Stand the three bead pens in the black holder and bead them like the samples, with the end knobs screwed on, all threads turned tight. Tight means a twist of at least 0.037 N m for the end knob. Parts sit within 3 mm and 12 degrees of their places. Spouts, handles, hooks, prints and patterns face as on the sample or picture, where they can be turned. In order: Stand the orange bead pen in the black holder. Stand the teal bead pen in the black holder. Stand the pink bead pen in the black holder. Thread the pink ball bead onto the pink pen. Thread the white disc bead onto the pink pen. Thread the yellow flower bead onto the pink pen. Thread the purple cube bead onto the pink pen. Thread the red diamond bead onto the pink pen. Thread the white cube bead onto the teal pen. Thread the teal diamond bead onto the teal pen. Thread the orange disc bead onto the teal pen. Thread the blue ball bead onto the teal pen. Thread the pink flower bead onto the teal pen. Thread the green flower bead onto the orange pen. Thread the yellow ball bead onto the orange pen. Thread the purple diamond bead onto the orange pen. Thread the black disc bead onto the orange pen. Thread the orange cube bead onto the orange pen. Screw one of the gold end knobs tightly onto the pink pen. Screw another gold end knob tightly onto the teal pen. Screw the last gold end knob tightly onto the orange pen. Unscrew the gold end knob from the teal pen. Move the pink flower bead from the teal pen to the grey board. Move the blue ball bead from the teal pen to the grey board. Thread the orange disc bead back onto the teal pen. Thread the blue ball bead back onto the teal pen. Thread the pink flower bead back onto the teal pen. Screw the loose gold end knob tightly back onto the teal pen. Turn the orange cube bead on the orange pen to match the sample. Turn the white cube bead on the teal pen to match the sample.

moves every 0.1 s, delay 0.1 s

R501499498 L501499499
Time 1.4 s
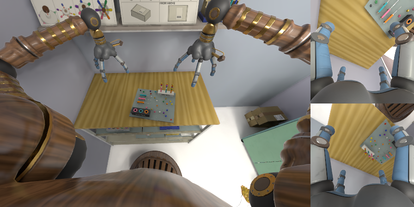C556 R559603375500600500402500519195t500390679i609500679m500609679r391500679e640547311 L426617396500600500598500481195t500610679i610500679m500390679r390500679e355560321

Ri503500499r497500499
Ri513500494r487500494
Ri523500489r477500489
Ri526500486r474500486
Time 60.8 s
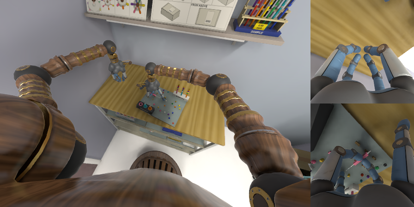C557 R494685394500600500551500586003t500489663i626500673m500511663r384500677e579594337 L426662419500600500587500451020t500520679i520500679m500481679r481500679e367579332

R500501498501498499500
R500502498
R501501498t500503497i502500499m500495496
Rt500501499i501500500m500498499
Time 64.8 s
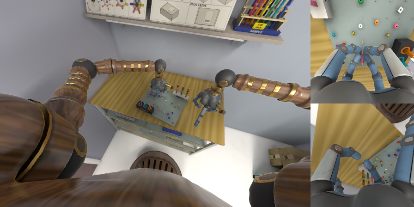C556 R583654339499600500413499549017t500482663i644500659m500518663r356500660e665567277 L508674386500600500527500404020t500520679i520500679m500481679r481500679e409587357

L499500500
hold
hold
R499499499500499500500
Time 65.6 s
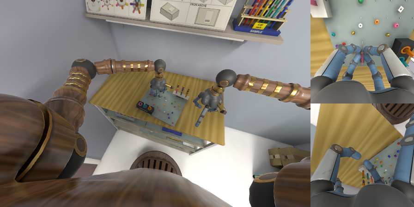C556 R583654339500600500412500548017t500482663i644500659m500518663r356500660e665567277 L507674386500600500527500404020t500520679i520500679m500481679r481500679e408587357

hold
L499510499501501500500e503503500
L498519500e504508499
L498521500e504511498
L499517499e503510498
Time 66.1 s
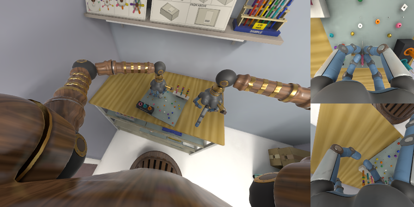C556 R583655339500600500412500548017t500482663i644500659m500518663r356500660e665567277 L507680387499600500527501404020t500520679i520500679m500481679r481500679e409590356

L499512499
L499508499
hold
hold
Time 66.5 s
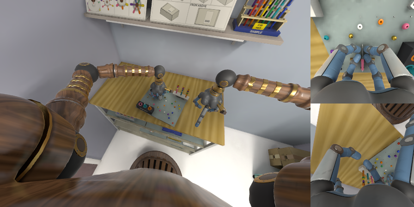C556 R583655339500600500412500548017t500482663i644500659m500518663r356500660e665567277 L507685387500600500527501404019t500520679i520500679m500481679r481500679e409593356

L499499499t500497500i498500500m500503500r502500500
Lt500495500i495500500m500505500r505500500
Lt500494500m500506500
Lt500494500i495500500m500506500r505500500
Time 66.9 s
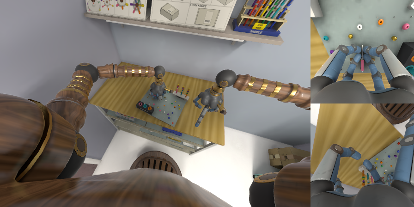C556 R583655339500600500412500548017t500482663i644500659m500518663r356500660e665567277 L507685386500600501527501404012t500515679i516500679m500484679r484500679e409593356

Lt500499499i498500499m500502499r502500499
Lt500496497i494500497m500506496r506500497
Lt500495497i493500496m500508495r507500496
hold
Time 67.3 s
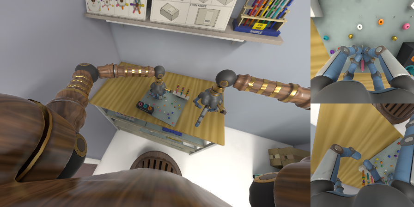C556 R583655339500600500412500548017t500482663i644500659m500518663r356500660e665567277 L507685387500600501527501404006t500513678i513500678m500487678r487500678e409592356

Lt500496498m499506497
Li495501497
hold
Li494501497m499506497
L499498499t500496498m499507497r506499497
L499496499
L499493499
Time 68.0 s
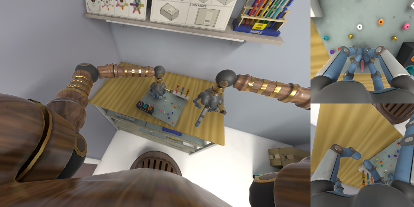C556 R583655339500600500412500548017t500482663i644500659m500518663r356500660e665567277 L507685386500600501527501404005t500512678i513500678m500488678r487500678e409592356

L499490499
L499488499
L499489499
L499493499
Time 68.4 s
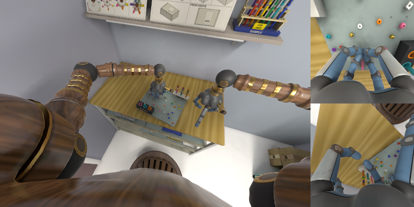C556 R583655339500600500412500548017t500482663i644500659m500518663r356500660e665567277 L507680386500600501527501404005t500512678i513500678m500488678r487500678e408590356

hold
hold
hold
hold
L498486499499500499500e497492501
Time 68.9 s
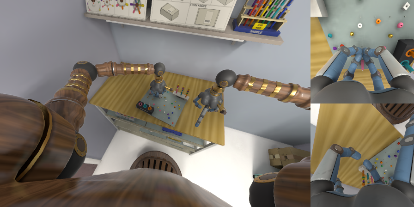C556 R583655339500600500412500548017t500482663i644500659m500518663r356500660e665567277 L507680386500600501527501404005t500512678i513500678m500488678r487500678e408590356

L496470498498500497500e490487500
L491457495496500493500e478487495
L486451492493500488500e464492487
L481454491491500483500e457503479
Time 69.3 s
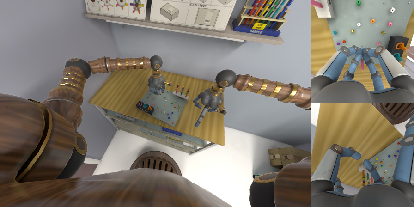C556 R583655339500600500412500548017t500482663i644500659m500518663r356500660e665567277 L504662384511599495526492404005t500512678i513500678m500488678r487500678e398585353

L477464490489500481500e455515472
L476479490487500479500i494502497m498507496e459528467
L476493489487500478500e464539462
L476500489487500477500e471545459
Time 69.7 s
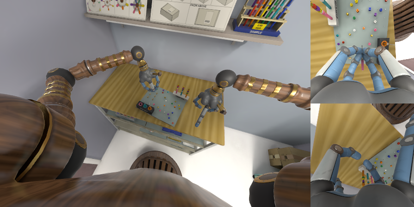C556 R583655339500600500412500548017t500482663i644500659m500518663r356500660e665567277 L495652380540589479520469407004t500512678i513500678m500488678r487501678e379595338

L476502489487500477500e478545459
L477502488487500478500
L477502488487500478500
L477502488487500478500
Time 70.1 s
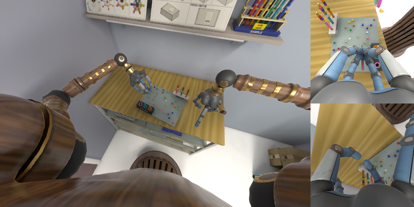C556 R583655339500600500412500548017t500482663i644500659m500518663r356500660e665567277 L486652374568564464505447415004t500512678i513500678m500488678r487501678e371615320

L477502488487500478500
L478503488487500478500
L479503487487501479500e510530477
L480503487488501479500e511526481
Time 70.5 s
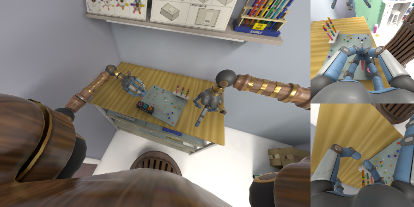C556 R583655339500600500412500548017t500482663i644500659m500518663r356500660e665567277 L476651369584530455485433427004t500512678i513500678m500488678r487501678e374631305

L481503488488501480500
L485502490490501485500
L490501493494501490500
L495501496497501495500
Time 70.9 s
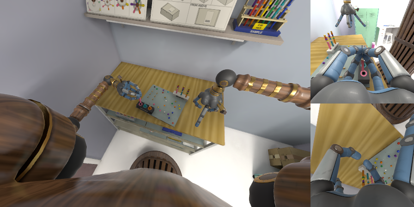C556 R583654339500600500412500548017t500482663i644500659m500518663r356500660e665567277 L470651365588502453468430436004t500512678i513500678m500488678r487501678e378640298

Lm499506496r507498496
hold
hold
hold
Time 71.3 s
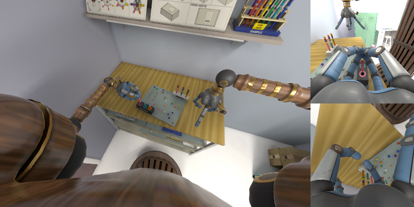C556 R583655339500600500412500548017t500482663i644500659m500518663r356500660e665567277 L469651365588500452466430437005t500512678i513500678m500488678r488500678e379640298

hold
hold
L501499499
hold
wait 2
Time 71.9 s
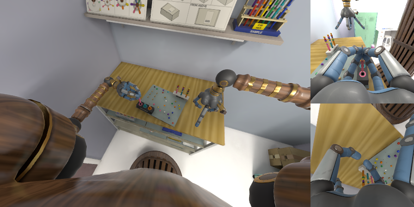C556 R583655339500600500412500548017t500482663i644500659m500518663r356500660e665567277 L469651365588501452467430437005t500512678i513500678m500488678r488500678e379640298

L500502498
L501505497
L501507497
L500508498i494502496m498506497
L500510499501499500500
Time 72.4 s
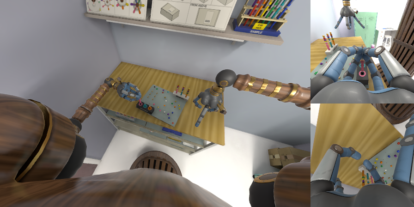C556 R583654339500600500412500548017t500482663i644500659m500518663r356500660e665567277 L470654364588501452467430437005t500512678i513500678m500488678r488500678e380642298

L500510499
L500510499500500500500
L500510499
L500511499e502499505
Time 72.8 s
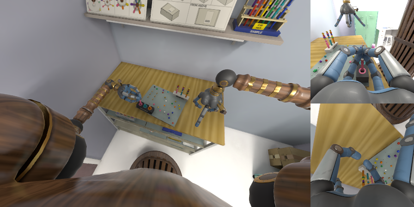C556 R583654339500600500412500548017t500482663i644500659m500518663r356500660e665567277 L470659365588500453467430437005t500512678i513500677m500488678r488500677e381643298

L500511499e502498505
L500508499
L500505499i496502498m498504498r505499497
L500502499t500499499i498501499m499501499r502500499
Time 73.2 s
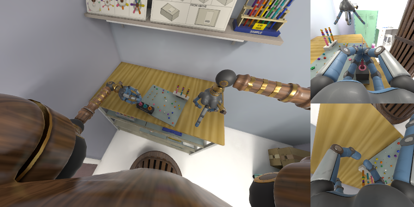C556 R583655339500600500412500548017t500482663i644500659m500518663r356500660e665567277 L470664364588500453467430437005t500512678i513500677m500488678r488500677e382643298

L500500499t500501500i501500500m500499500r499500500
Lt500502500i501500500m500499500r499500500
Lt500502500i502500500m500498500r498500500
Lt500502500i502500500m500498500r497500500
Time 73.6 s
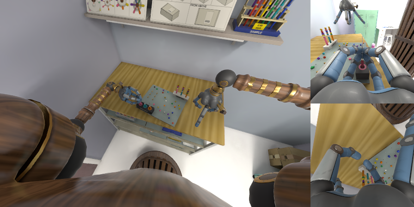C556 R583655339500600500412500548017t500482663i644500659m500518663r356500660e665567277 L470664365588501453467430437008t500514678i514500678m500487678r486501678e382643298

Lt500504500i504500500m500496500r496499500
hold
Lt500503500m500496500
Li502500501m500497501r498500501
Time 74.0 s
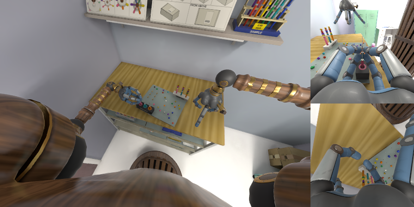C556 R583655339500600500412500548017t500482663i644500659m500518663r356500660e665567277 L470664365588501453467430437016t500518678i518500677m500483678r482500678e382643298

Lr498500501
Lt500501501
Li501500501
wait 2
R490500501500508500500t500498500m500502500 L495495502500499502500
R479500503500516500500 L488492506501498505500
